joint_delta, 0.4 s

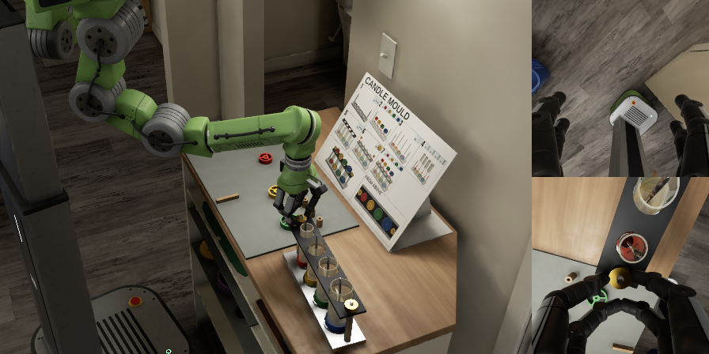R joints 44 -18 69 55 130 135 -103, 371 -480 128, 0 0 -100, -99 -14 0, 20, tips 18 -18 146, 18 18 146, -18 5 141, -18 -4 141. L joints 45 -20 92 47 105 165 -173, 363 479 249, 0 0 -100, 61 -79 0, 126, tips 18 74 147, 18 -74 147, -18 -74 147, -18 74 147. Torso joints 841. Base. Camera -372 -1475 1200, 44 66 -61, 84 -55 0

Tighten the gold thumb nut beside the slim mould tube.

R498509487508493510571485t501530485i500460477m500475484r500525484 L500499500500500500500500 B500500500
